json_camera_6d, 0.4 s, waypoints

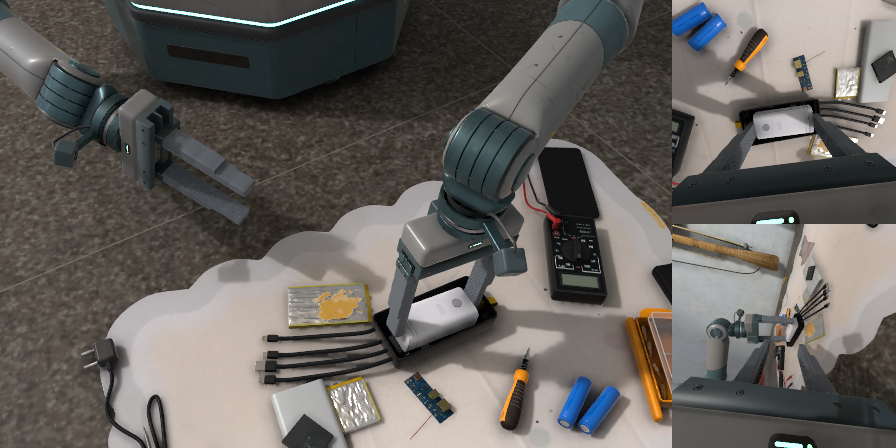R -120 -31 813, 85 52 -10, -23 53 82, 52. L 124 107 814, -9 67 74, -90 27 -35, 102. Camera 737, 0 -64 -77
{"right": {"position": [-0.120, -0.031, 0.813], "rotation": [-0.481, 0.672, -0.563, -0.226, 0.526, 0.820], "gripper": 0.052}, "left": {"position": [0.124, 0.107, 0.814], "rotation": [0.437, 0.690, -0.577, -0.895, 0.272, -0.353], "gripper": 0.102}}

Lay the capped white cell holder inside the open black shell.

{"right": {"position": [-0.120, -0.031, 0.813], "rotation": [-0.480, 0.672, -0.563, -0.226, 0.526, 0.820], "gripper": 0.052}, "left": {"position": [0.124, 0.107, 0.815], "rotation": [0.429, 0.694, -0.578, -0.899, 0.266, -0.348], "gripper": 0.117}}
